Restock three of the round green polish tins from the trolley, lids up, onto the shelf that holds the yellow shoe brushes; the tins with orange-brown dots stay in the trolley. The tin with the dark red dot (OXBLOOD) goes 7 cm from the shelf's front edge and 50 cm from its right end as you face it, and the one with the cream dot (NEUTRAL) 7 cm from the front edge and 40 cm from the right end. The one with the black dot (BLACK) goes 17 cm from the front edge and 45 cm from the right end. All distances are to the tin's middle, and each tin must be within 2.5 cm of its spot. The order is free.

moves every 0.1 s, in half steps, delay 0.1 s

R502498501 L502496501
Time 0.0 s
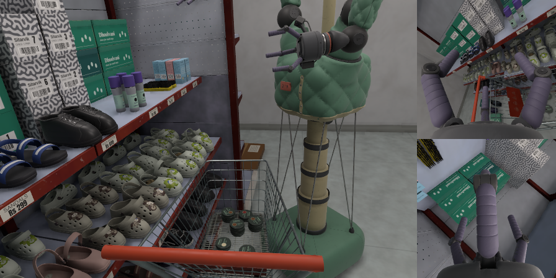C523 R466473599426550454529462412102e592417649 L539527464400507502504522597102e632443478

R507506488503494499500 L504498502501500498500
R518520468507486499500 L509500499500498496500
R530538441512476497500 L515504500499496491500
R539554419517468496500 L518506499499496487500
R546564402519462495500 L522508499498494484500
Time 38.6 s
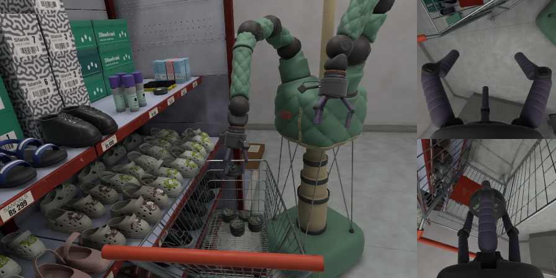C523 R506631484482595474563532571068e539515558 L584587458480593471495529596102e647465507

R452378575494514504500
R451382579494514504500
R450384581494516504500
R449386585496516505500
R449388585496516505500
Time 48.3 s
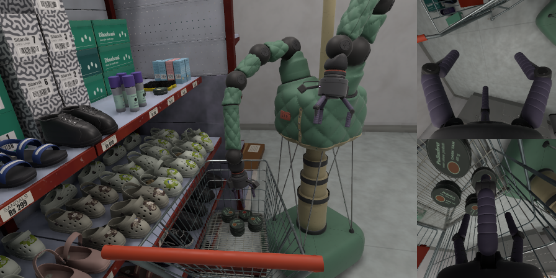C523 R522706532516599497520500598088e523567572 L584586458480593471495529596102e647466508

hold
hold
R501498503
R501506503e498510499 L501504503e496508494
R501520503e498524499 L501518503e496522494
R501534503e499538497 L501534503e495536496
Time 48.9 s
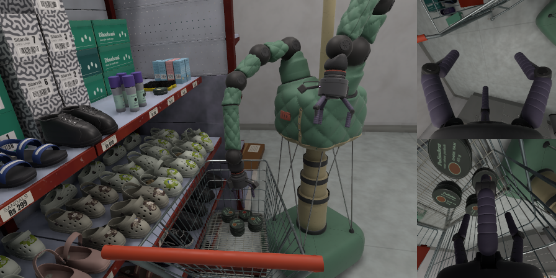C523 R522706532516599497520500598088e523567572 L584587458480593471495529596102e647466508

R501538503e501544498 L501538503e497542497
R499530502 L501530503e496536498
hold
hold
hold
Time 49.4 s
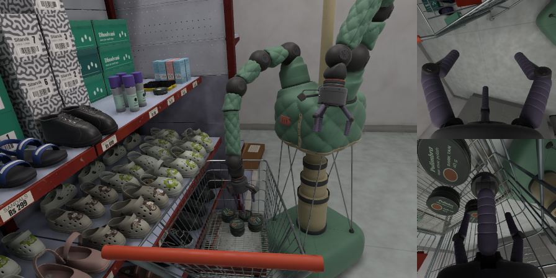C523 R522713532516599497520500598088e523574572 L584593458480593471495529596102e647472507

hold
R502518501
R501538503
R503560503
R502568505
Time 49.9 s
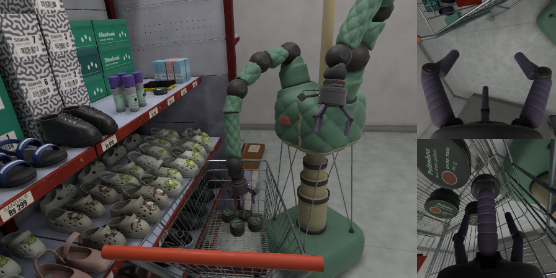C523 R522717532516599497520500598088e524577572 L584593458480593471495529596102e647472507

R503564503
R503554503
R501536503
R501520503
hold
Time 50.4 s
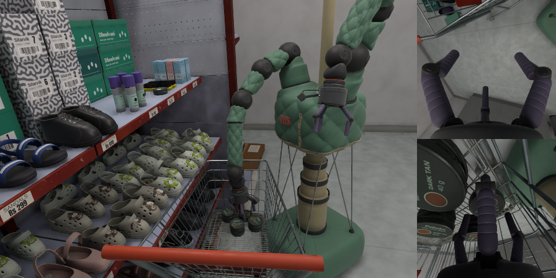C523 R522728533516599497520500598088e529590573 L584594458480593471495529596102e647472507

hold
hold
R502498501500500500474
hold
hold
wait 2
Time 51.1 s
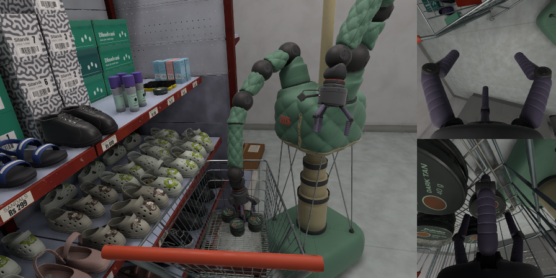C523 R522729533516599497520500598088e530592573 L584594458480593471495529596102e647472507

hold
hold
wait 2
R501496503499500502490
hold
hold
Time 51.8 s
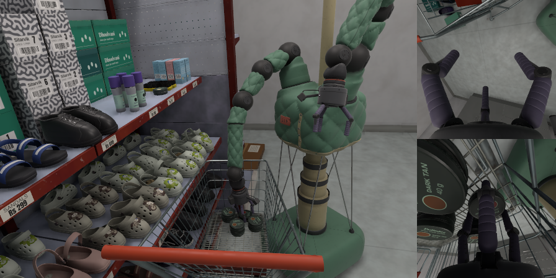C523 R522729533516599497520500598069e530592573 L584594458480593471495529596102e647472507

hold
hold
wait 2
R499470502
R500438500500502500500
R497400497499506502500
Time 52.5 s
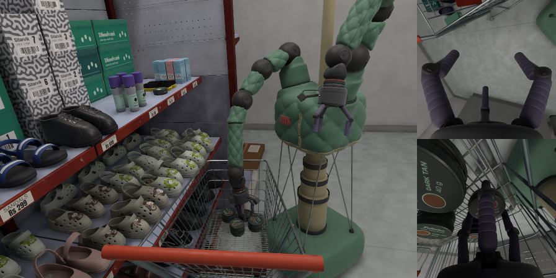C523 R522727533515599497520500598069e530591573 L584594458480593471495529596102e647472507

R500374496499510502500
R498358490497518503500
R497350486496524505500
R497348481493530506500
R498348480492534508500
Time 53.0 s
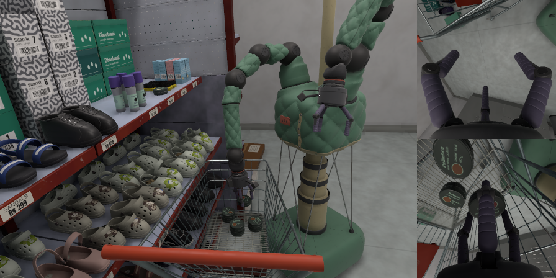C523 R521702530511599493530503595069e523566572 L584594458480593471495529596102e647472507

R495348481492536508500
R495348481492536508500e517362512
R490348483492536508500e522368516
R485348485492536509500e527370523
R479348489492536509500
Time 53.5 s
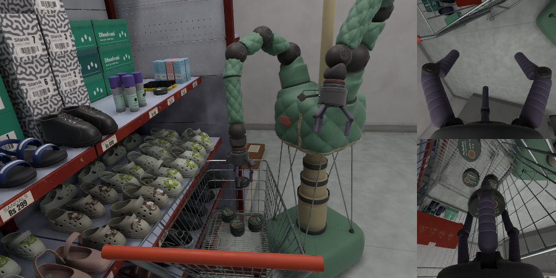C523 R519672526502599486552511585069e525537574 L584594458480593471495529596102e647472507

R473350491492536509500
R465352496490536509500
R459352500490536509500
R453354504489534511500
R447356508489534511500
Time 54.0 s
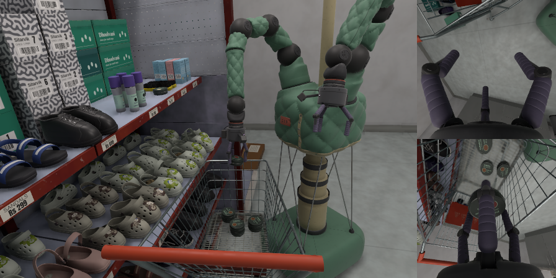C523 R513642524491598480570520568069e533512582 L584594458480593471495529596102e647473508

R441360512489534511500
R435362516487534510500
R430362516487534510500
R429364518488534508500e521430553
R427364519488534508500
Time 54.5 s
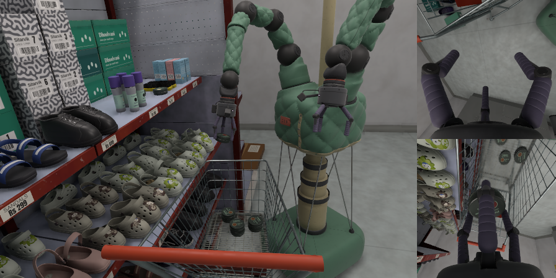C523 R500614526479595475583531547069e540495595 L584594458480593471495529596102e647473508

R427366519489534506500
R424368520489536504500
R423368522490536502500
R421370521489538500500
R417372521489538500500
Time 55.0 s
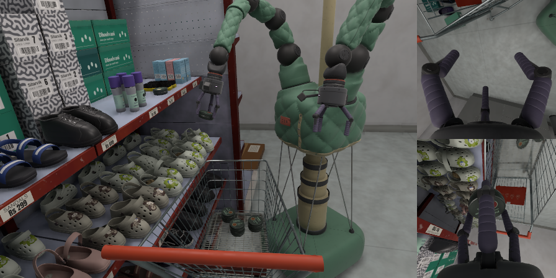C523 R485588530470592475590536523069e544483604 L584594458480593471495529596102e647473508

R414376524489538495500
R408382526490540493500
R400392531491540492500
R390406533491540490500
R381426540493538486500
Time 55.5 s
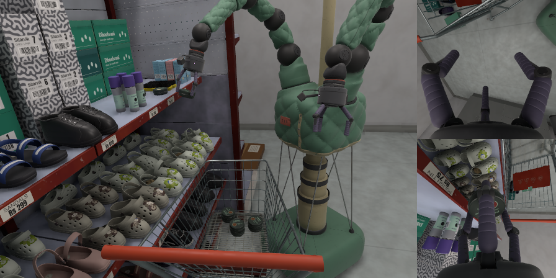C523 R466564535467591477594533495069e544479608 L584593458480593471495529596102e647473508

R372448545493536482500
R366472549494534478500
R366494549494532478500
R382518541497526477500
R401536534499522478500
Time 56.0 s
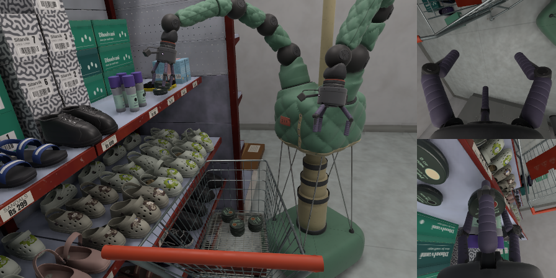C523 R440557543475595481594519471069e530488604 L584593458480593471495529596102e647473508

R430550520500514480500
R457556510500508485500
R480546502498504488500
R493530501501502494511
hold
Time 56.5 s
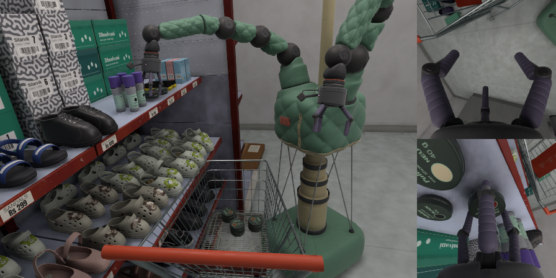C523 R427567546486597482593507463069e516509596 L584593458480593471495529596102e648473508

R502504501500500500500
hold
R502498501
hold
hold
R504496502
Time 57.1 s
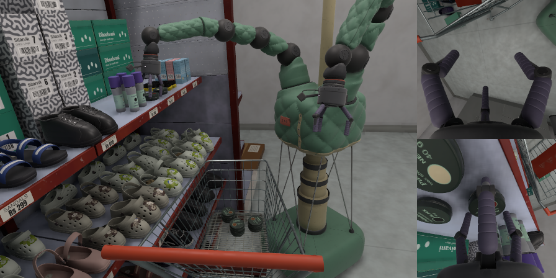C523 R427568546486597482593506463080e515511595 L584593458480593471495529596102e648473508

hold
R507478503
R512454507
R528434506500498504500
R549426503501496509500
R569428497500494515500
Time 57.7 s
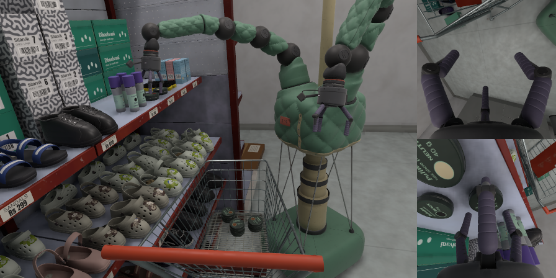C523 R428563547486597482593507463080e516508596 L584594458480593471495529596102e648473508

R587442489498492519500
R604460481499492522500
R617476481499488523500
R629484483501486524520
R637488496502482520500
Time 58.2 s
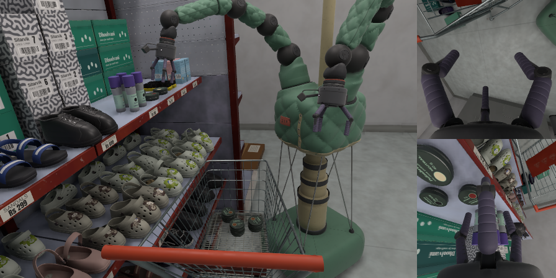C523 R445553544474595481593519468080e532485605 L584593458480593471495529596102e647473508

R640494508504480517500
R641500521503476512500
R639506531505474509500
R638510539507472503500
R634514547510472502500
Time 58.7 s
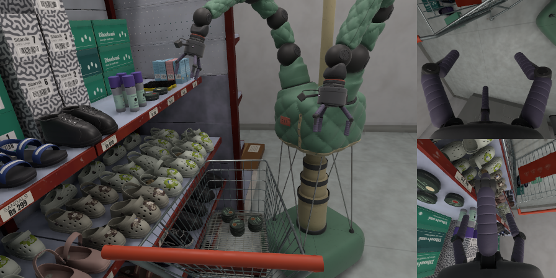C523 R472552545465591478593531481100e553472618 L584593458480593471495529596102e647473508

R633516550511472500500
R634516553511472500500
R634516553509472499500
R634516553509472499500e570486565
R627516550509474499500
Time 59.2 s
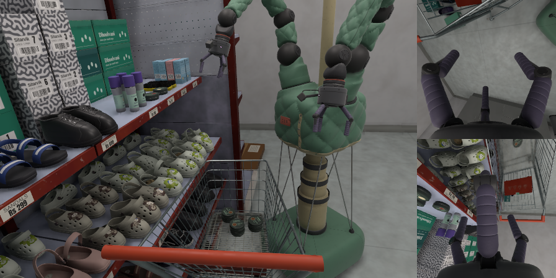C523 R499556554467592477594534502100e570467632 L584593458480593471495529596102e647473507

R619514547509476499500
R601510539509480499500
R580508532507484499500
R550504521505488498500
hold
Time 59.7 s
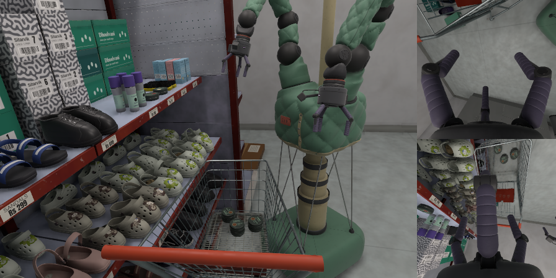C523 R522559563470593478592534519100e582467645 L584593458480593471495529596102e647473507

R510498507
hold
hold
hold
hold
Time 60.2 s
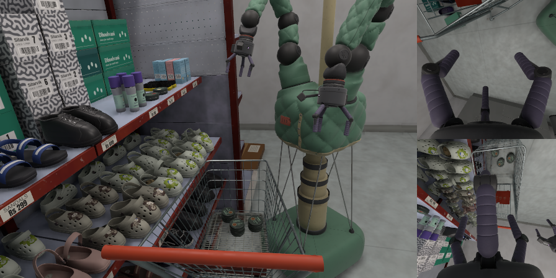C523 R525559564472593478592533522100e584467646 L584593458480593471495529596102e647473507

hold
hold
hold
hold
hold
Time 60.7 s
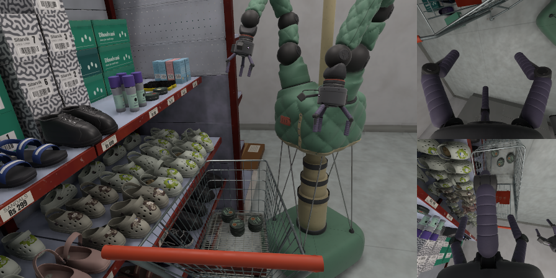C523 R525559564472593478592533522100e584467646 L584593458480593471495529596102e647473507

done
